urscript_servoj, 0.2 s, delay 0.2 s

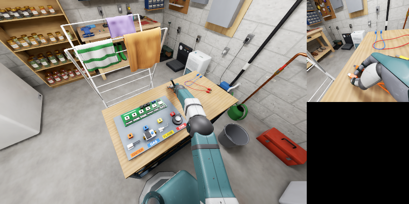R joints -59 73 43 14 75, 475 748 21, -23 74 -63, 97 11 -22, 2, tips 16 33 123, 17 57 124, 6 44 72. Torso joints 579. Base. Head 58 52. Camera -21 236 684, 33 52 -79, 85 -53 0
servoj([-1.0211, 1.2740, 0.7443, 0.2412, 1.3037])
rq_move(249)
set_thumb([0.016, 0.033, 0.123])
set_index([0.017, 0.057, 0.124])
set_middle([0.006, 0.044, 0.072])
set_torso([0.579])
set_base([0.000, 0.000, 0.0000])
set_head([1.0127, 0.9075])

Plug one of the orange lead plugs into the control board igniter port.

servoj([-1.0228, 1.2859, 0.7341, 0.2491, 1.3094])
rq_move(255)
set_thumb([0.016, 0.038, 0.123])
set_index([0.017, 0.056, 0.124])
set_middle([0.006, 0.044, 0.067])
set_base([0.000, 0.000, -0.0003])
set_head([1.0103, 0.9070])
